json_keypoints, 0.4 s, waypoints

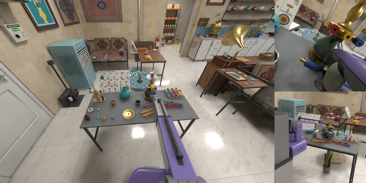R 827 68 43, 14 19 -97, 99 -8 13, 0, tips 18 36 104, 19 58 104, 7 33 77, -8 29 70, -17 31 60. Base. Camera 41 176 858, 76 4 -65, 5 -100 0
{"arm": {"points": [810.0, 45.5, 159.9, 816.9, 69.2, 42.0, 836.7, 67.6, 44.6], "thumb": [17.9, 36.2, 103.8], "index": [19.1, 58.1, 104.3], "middle": [6.5, 32.6, 77.0], "ring": [-8.4, 29.0, 69.8], "little": [-16.5, 31.3, 60.0]}, "base": [0.0, 0.0, 0.000]}

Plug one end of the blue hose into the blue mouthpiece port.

{"arm": {"points": [803.0, -46.9, 174.3, 809.2, -12.0, 59.2, 828.5, -18.0, 60.2], "thumb": [20.8, 58.2, 89.2], "index": [24.4, 36.7, 86.9], "middle": [6.6, 31.8, 71.8], "ring": [-8.4, 28.7, 64.8], "little": [-16.6, 31.3, 56.7]}, "base": [0.0, 0.1, 0.000]}
